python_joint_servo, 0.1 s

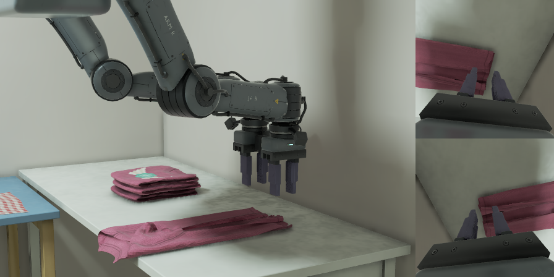R joints 23 -6 -15 64 -37 -88 -37, 519 -62 97, 0 0 -100, -100 0 0, 35. L joints 24 -6 -16 64 -39 -88 -34, 518 61 97, 0 0 -100, 100 0 0, 34. Torso joints 581. Base. Camera -342 -1275 437, 47 87 -15, 88 -48 0
right.servo_j([0.410, -0.101, -0.270, 1.123, -0.639, -1.537, -0.648])
right.gripper.move(0.035)
left.servo_j([0.416, -0.096, -0.277, 1.117, -0.679, -1.534, -0.597])
left.gripper.move(0.034)
torso.move(0.581)
base.move(0.000, 0.000, 0.000)

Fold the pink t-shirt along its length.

right.servo_j([0.415, -0.098, -0.286, 1.102, -0.630, -1.518, -0.644])
left.servo_j([0.420, -0.089, -0.286, 1.102, -0.674, -1.516, -0.598])
